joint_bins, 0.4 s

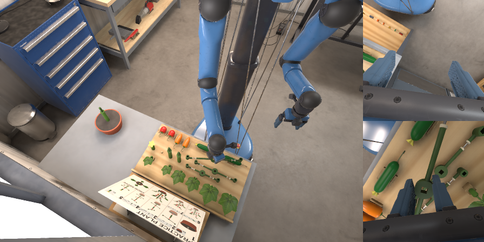R joints -11 3 88 5 -92 72, 440 -124 114, -3 8 -100, 87 50 1, 32. L joints 0 -24 136 0 -112 0, 274 216 244, 0 0 -100, 0 100 0, 94. Torso joints 845. Base. Camera 813 -245 1158, -49 -7 -87, -11 99 -2

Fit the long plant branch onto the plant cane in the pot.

154 121 157 121 100 44 0 128 128 128 128 128 128 255 128 128 128 128
